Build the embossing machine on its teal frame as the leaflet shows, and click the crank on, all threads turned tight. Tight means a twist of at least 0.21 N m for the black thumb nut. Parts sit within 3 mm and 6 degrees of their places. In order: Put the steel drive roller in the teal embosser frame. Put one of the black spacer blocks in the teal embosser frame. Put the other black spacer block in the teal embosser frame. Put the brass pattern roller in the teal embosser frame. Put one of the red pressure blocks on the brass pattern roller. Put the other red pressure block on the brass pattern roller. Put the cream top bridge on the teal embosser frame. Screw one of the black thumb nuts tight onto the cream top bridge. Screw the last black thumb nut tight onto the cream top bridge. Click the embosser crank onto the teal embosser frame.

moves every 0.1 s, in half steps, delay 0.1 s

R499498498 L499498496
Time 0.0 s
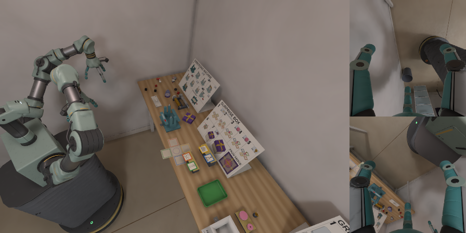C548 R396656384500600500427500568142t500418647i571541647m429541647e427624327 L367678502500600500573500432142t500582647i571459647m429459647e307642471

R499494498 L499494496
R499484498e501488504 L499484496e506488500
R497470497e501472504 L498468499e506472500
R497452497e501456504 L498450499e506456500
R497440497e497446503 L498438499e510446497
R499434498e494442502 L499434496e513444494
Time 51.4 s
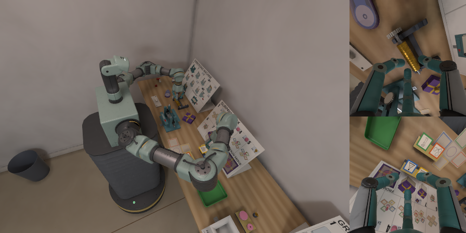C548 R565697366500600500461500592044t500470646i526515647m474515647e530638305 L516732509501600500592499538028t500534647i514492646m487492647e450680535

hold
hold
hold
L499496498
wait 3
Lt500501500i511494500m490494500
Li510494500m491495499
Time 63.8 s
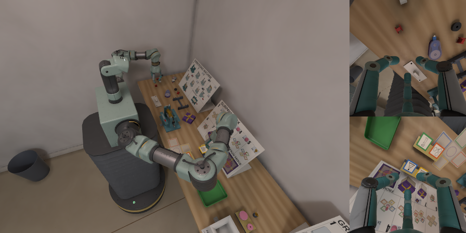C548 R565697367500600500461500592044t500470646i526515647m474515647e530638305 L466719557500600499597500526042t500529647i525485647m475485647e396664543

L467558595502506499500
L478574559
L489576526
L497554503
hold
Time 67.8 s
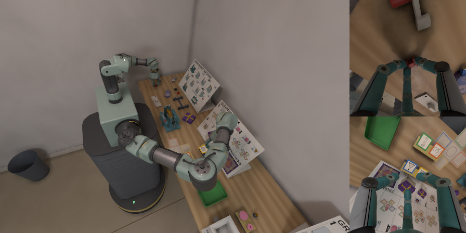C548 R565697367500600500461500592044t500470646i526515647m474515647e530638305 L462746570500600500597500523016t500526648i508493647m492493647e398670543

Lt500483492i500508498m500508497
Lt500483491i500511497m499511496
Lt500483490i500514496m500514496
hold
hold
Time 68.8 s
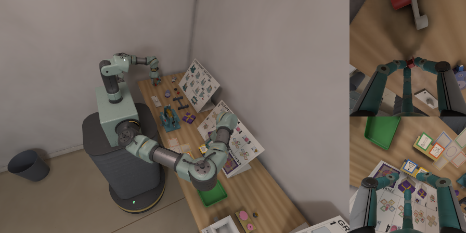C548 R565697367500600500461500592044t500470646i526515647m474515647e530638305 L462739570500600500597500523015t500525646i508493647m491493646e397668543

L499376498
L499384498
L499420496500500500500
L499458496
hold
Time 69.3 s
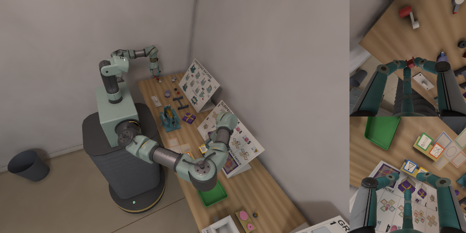C548 R565697366500600500461500592044t500470646i526515647m474515647e530638305 L462719569500600500597500523015t500525646i508493647m491493646e396664543

hold
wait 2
L509492468500512500500
L519486438500526500500
L531480401500540500500
L537476385500546500500
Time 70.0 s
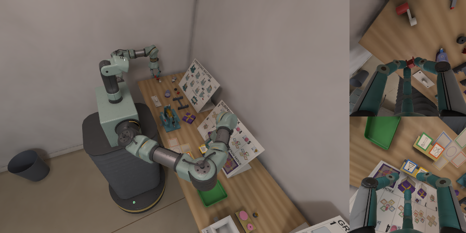C548 R565697367500600500461500592044t500470646i526515647m474515647e530638305 L463718566500600500598500517015t500525646i508493647m491493646e396664543

L540474374500550500500e529494506
L540474374500550500500e538492510
L540474374500552500500
L540476374500550500500
L540474374498552501500
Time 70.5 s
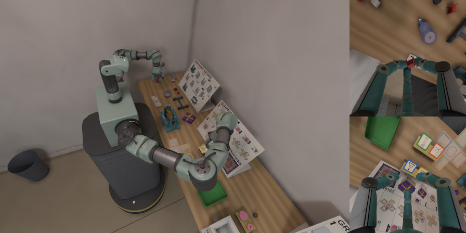C548 R565697366500600500461500592044t500470646i526515647m474515647e530638305 L472712537500600501597500477015t500525646i508493647m491493646e404662544

L540474374498550501500
L540474374498552501500
L540474374498552501500
L540474374498552501500
L540474374498550501500
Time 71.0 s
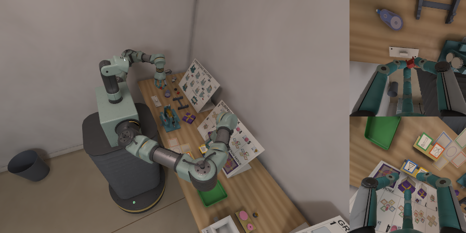C548 R565697366500600500461500592044t500470646i526515647m474515647e530638305 L481707510500600501582501442015t500525646i508493647m491493646e424661544

L540476374500550500500
L540476374500550500500
L541480376499552498500
L538488381498550501500
L528508404498542501500
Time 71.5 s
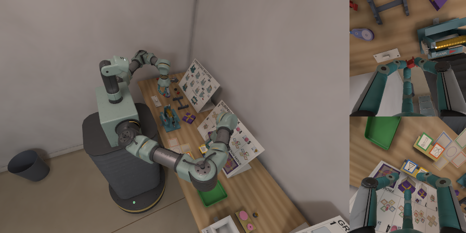C548 R565697366500600500461500592044t500470646i526515647m474515647e530638305 L491703483500600501554501416015t500525646i508493647m491493646e452658536

L520528432498530501500
L508544464498518499500
L502546487
L498536499
L497524503
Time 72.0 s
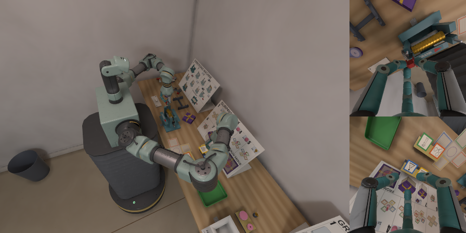C548 R565697366500600500461500592044t500470646i526515647m474515647e530638305 L494710472500600500538500408015t500525646i508493647m491493646e460663532

hold
L498504501
hold
hold
hold
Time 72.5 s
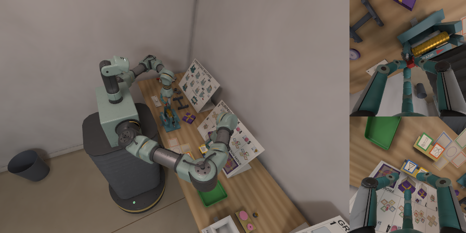C548 R565697366500600500461500592044t500470646i526515647m474515647e530638305 L494712472500600500538500408015t500525646i508493647m491493646e460664532

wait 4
L496498501
hold
hold
L497504503502502499500
L497510503503504497500
L499516502
L498516501
L498512501
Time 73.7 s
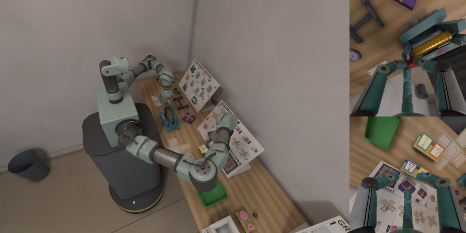C548 R565697366500600500461500592044t500470646i526515647m474515647e530638305 L494714473501600501537501407015t500525646i508493647m491493646e459665532

hold
hold
hold
L498508501
L498518501
hold
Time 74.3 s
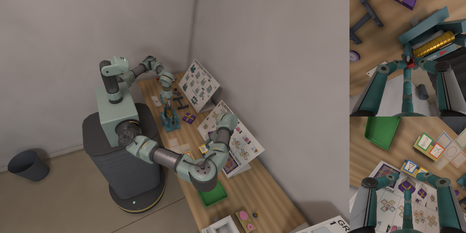C548 R565697366500600500461500592044t500470646i526515647m474515647e530638305 L494716473501600501537501407015t500525646i508493647m491493646e459666532

L496508499
hold
hold
hold
Lt500509500i504498500m496498500
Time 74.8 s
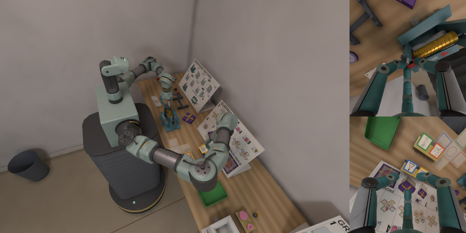C548 R565697366500600500461500592044t500470646i526515647m474515647e530638305 L494718472501600501537501407015t500525646i508493647m491493646e459667532

L498498501t500516500i507496500m493496500
Lt500518499i509494500m491495500
Lt500509499i506496500m494497500
Lt500497500i501501500m500500501
Lt500493501i498503500m503502500
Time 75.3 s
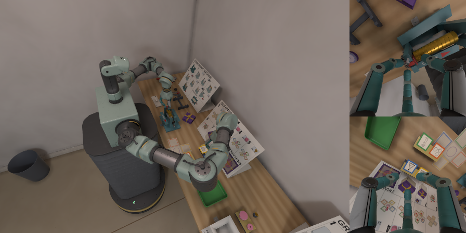C548 R565697366500600500461500592044t500470646i526515647m474515647e530638305 L494718473501600501537501407038t500542645i516489646m484490646e459667532

Lt500494501i497503500m503503500
Lm502502500
hold
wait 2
L496482501
L497464505500498500500
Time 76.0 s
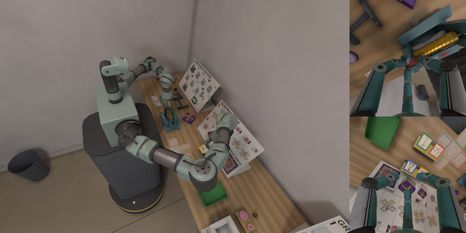C548 R565697366500600500461500592044t500470646i526515647m474515647e530638305 L494718472501600501537501407028t500534646i513492646m486492646e459667532

L500432513500492500500
L505416526500478500500
L516432556500448500500e473466514
L526466588500418500500e455496524
L535502613500396500500
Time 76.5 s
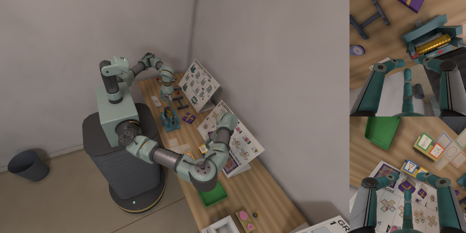C548 R565697366500600500461500592044t500470646i526515647m474515647e530638305 L496706476501600502547501412028t500534646i513492646m486492646e457659533

L538520622499390498500
L538528624499388498500
L538530622499390498500
L538528622501390498500
L539528620501390498500
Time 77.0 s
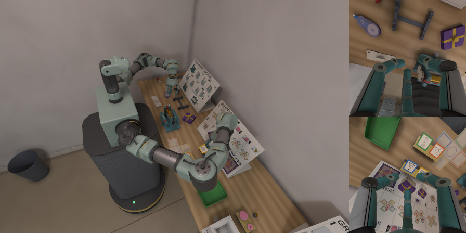C548 R565697366500600500461500592044t500470646i526515647m474515647e530638305 L504709502500600501596500472028t500534646i513492646m486492646e446664538

L537528620502390499500
L539530620499390498500
L539534618499390498500
L538540614501392498500
L531554597502402499500
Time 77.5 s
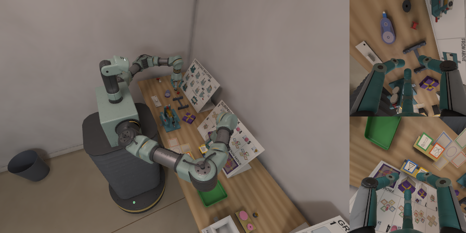C548 R565697366500600500461500592044t500470646i526515647m474515647e530638305 L514717530500600500581500559028t500534646i513492646m486492646e445671538

L524566576502416499500
L515576544501440498500
L506572519501462498500
L499550502501482498500
L498522499
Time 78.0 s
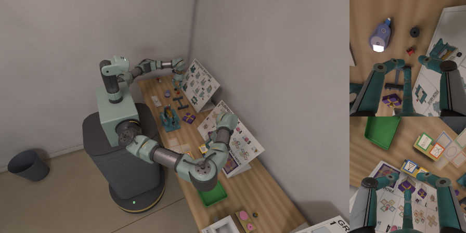C548 R565697366500600500461500592044t500470646i526515647m474515647e530638305 L518732543500600500541500591028t500534646i513492646m487492646e447680536

hold
L498498499500500500500
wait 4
L499496498
hold
hold
hold
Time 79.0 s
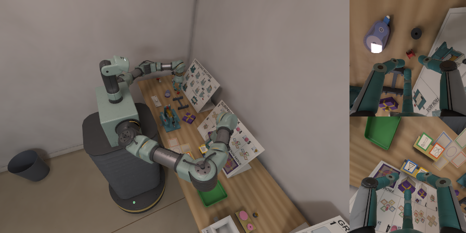C548 R565697366500600500461500592044t500470646i526515647m474515647e530638305 L518734543500600500540500592028t500534646i513492646m487492646e447680536

Lt500501500i495503500m505503500
hold
Li496503500
hold
hold
hold
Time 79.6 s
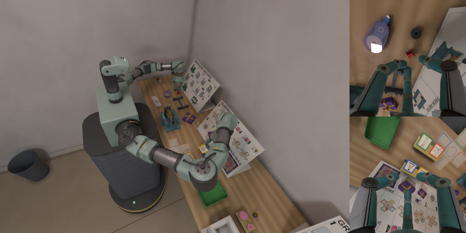C548 R565697366500600500461500592044t500470646i526515647m474515647e530638305 L518734543500600500540500592020t500535646i509495646m491495646e448680536

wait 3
L495516497
L494534495500502500500
L493550496
L495550497
L496544499
L498534499
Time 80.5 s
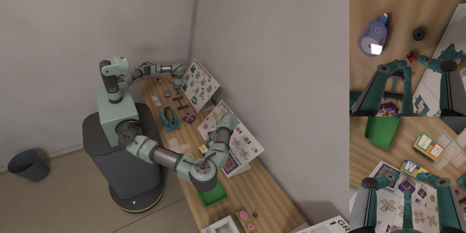C548 R565697366500600500461500592044t500470646i526515647m474515647e530638305 L517742543500600500541500591020t500535646i509495646m491495646e447685535

L499520498
hold
hold
L498498499
hold
Lt500491500
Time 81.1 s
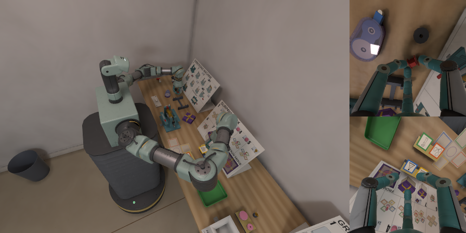C548 R565697366500600500461500592044t500470646i526515647m474515647e530638305 L518746543500600500541500591020t500535646i509495646m491495646e447687534

Lt500488500
hold
Lt500489499
Lt500486498i500502500m500502500
Lt500483497i500504500m500504500
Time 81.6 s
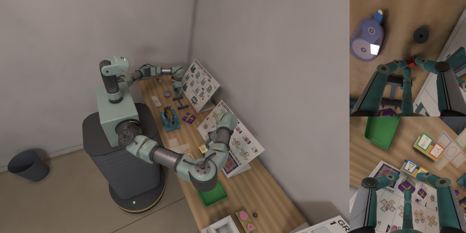C548 R565697366500600500461500592044t500470646i526515647m474515647e530638305 L518746543500600500541500591016t500525648i509492647m491492647e447687534

Lt500482495i500507499m500507499
Lt500482493i500511498m500511498
Lt500484491i499515497m500515497
hold
hold
hold
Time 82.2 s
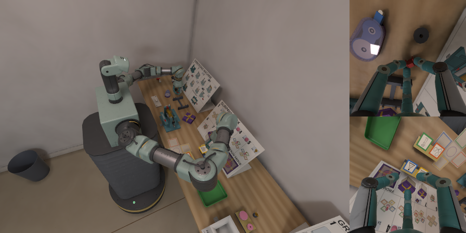C548 R565697366500600500461500592044t500470646i526515647m474515647e530638305 L518746543500600500541500591015t500525648i508493648m491493648e447687534

hold
L498472501
L498444501
L498404501
L498384499
L498374499
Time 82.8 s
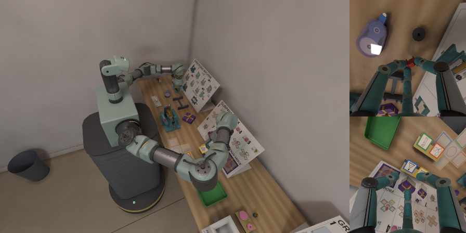C548 R565697367500600500461500592044t500470646i526515647m474515647e530638305 L518736543500600500541500591015t500525648i508494648m491494648e447680536

L497384497
L497420497
hold
hold
L498498501
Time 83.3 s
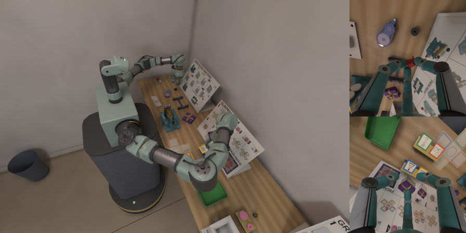C548 R565697366500600500461500592044t500470646i526515647m474515647e530638305 L517718542500600500541499591015t500525648i508494648m491494648e447670537

hold
L498496494500504500500
L495492468500520500500
L490486438500540500500
L486480404500562500500
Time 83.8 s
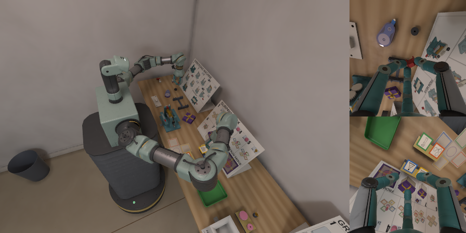C548 R565697366500600500461500592044t500470646i526515647m474515647e530638305 L517718541500600500543500590015t500525648i508494648m491494648e447670538

L483476386500576500500
L482474374500584500500
L481474372500586500500
L481474372498586501500
L484474373498584501500
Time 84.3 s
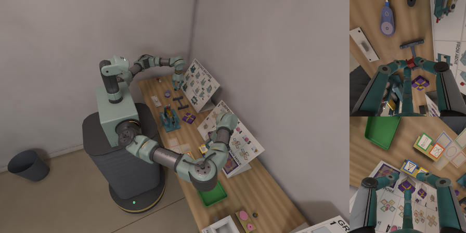C548 R565697366500600500461500592044t500470646i526515647m474515647e530638305 L514713515501600501587499550015t500525648i508494648m491494648e449667537

L484474373499584502500
L483474372500584500500e557486473
L481474372500586500500e563486467
L481474372498586501500
L482474374498584501500
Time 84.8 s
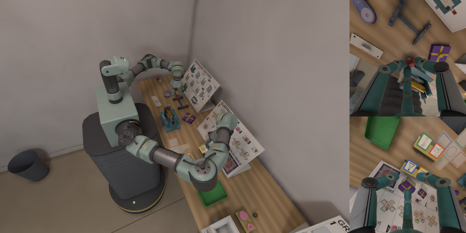C548 R565697366500600500461500592044t500470646i526515647m474515647e530638305 L511708488501600501599500488015t500525648i508494648m491494648e460663532

L482474374498584501500
L482474374500584500500
L482474374500586500500
L482480376500584500500
L482490382498580501500e574490426
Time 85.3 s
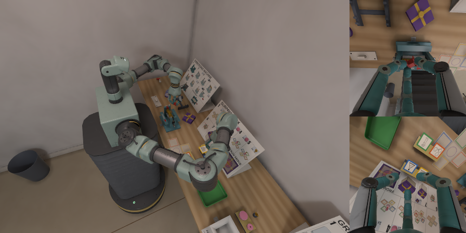C548 R565697366500600500461500592044t500470646i526515647m474515647e530638305 L508703463500600501577500436015t500525648i508494648m491494648e473658522

L485510406498566501500
L490530436498548501500
L493544469500528500500
L495546489500516500500
L496534499
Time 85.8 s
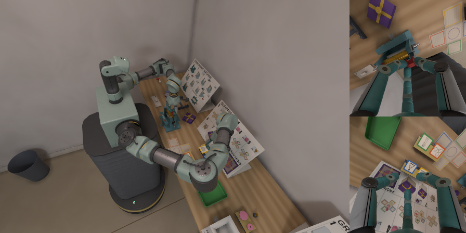C548 R565697366500600500461500592044t500470646i526515647m474515647e530638305 L506708444500600501540501408015t500525648i508494648m491494648e485660510

L496522501
L498510501
L498504501
hold
hold
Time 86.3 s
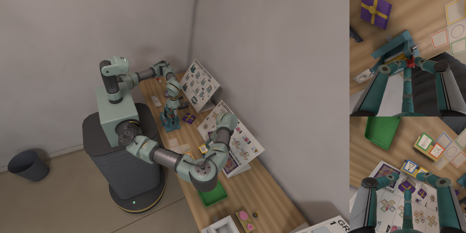C548 R565697366500600500461500592044t500470646i526515647m474515647e530638305 L506712444500600501538500407015t500525648i508494648m491494648e485662510

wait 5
L497498503
hold
hold
hold
L496498501
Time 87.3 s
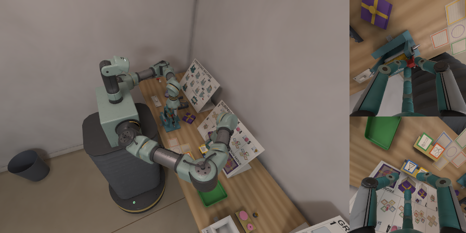C548 R565697366500600500461500592044t500470646i526515647m474515647e530638305 L505712445500600501538500407015t500525648i508494648m491494648e485662511

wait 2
L499504502
L499510502499502498500
L499516502
L496516501
L496512501
hold
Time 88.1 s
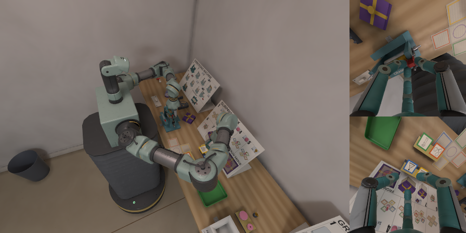C548 R565697366500600500461500592044t500470646i526515647m474515647e530638305 L506715445501600500537500407015t500525648i508494648m491494648e484664511

hold
hold
L496508501
L496518501
L496524501
L496520501
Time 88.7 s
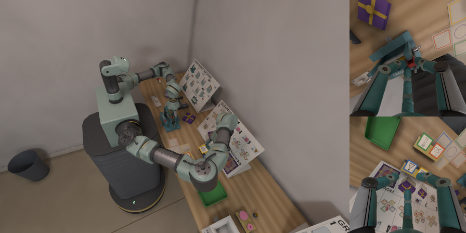C548 R565697366500600500461500592044t500470646i526515647m474515647e530638305 L506717445501600500537500407015t500525648i508494648m491494648e484665511

L496512501
hold
hold
hold
Lt500512500i504497500m498499500
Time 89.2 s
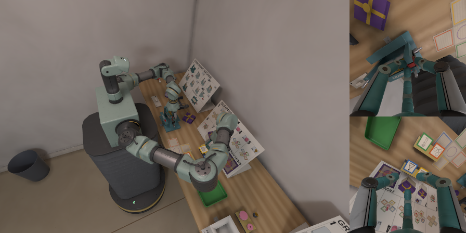C548 R565697366500600500461500592044t500470646i526515647m474515647e530638305 L506720445501600500537500407015t500525648i508494648m491494648e484667511

Lt500517498i507496500m496498500
Li509494500m495497500
Lt500511499i504497501m497498501
Lt500498501i500501500m499499500
Lt500493500m500500499
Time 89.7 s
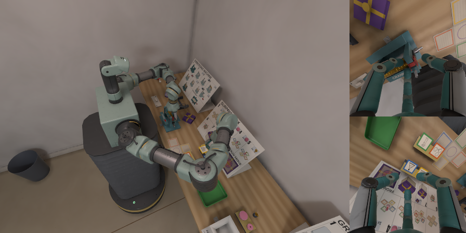C548 R565697366500600500461500592044t500470646i526515647m474515647e530638305 L506720445501600500537500407035t500543646i516489648m487492648e484667511

Lt500492500i498502499
hold
Lt500498500i499501499
Lm499500500
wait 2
L496480501
L495458504
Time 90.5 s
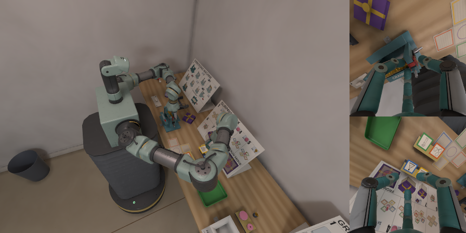C548 R565697366500600500461500592044t500470646i526515647m474515647e530638305 L506720445501600500537500407027t500534646i513492647m487492647e484667511

L493424510500496500500e498458507
L486406523500488500500
L468418555500468500500
L451448587500448500500
L437482612500434500500
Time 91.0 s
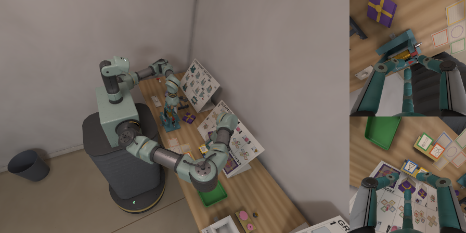C548 R565697366500600500461500592044t500470646i526515647m474515647e530638305 L504706448501600500543500410027t500534646i513492647m487492647e482659514

L431500620498428501500
L430508623500426500500
L431510620501426502500
L433510620501428502500
L432512618501428502500e352524562
